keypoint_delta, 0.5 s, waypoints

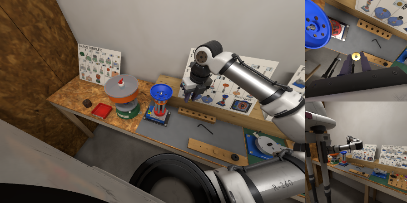R 177 397 348, 0 100 0, 97 0 24, 25. Base. Camera 661, 0 77 64, 100 0 0

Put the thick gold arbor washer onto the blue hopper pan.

R395487590506500504496500496 B500500500
